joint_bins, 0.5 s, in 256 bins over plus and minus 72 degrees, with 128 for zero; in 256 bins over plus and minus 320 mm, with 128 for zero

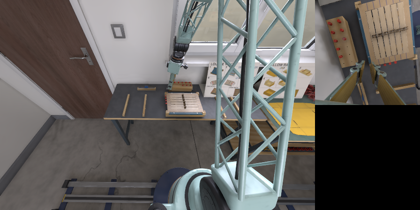R joints -5 36 109 8 33 110, 763 96 115, 3 8 -100, -93 37 0, 24. Torso joints 13. Base. Head 0 50. Camera 57 210 707, 64 0 -77, 0 -100 0

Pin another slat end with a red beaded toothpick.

143 130 131 195 124 68 35 128 128 128 128 128 128
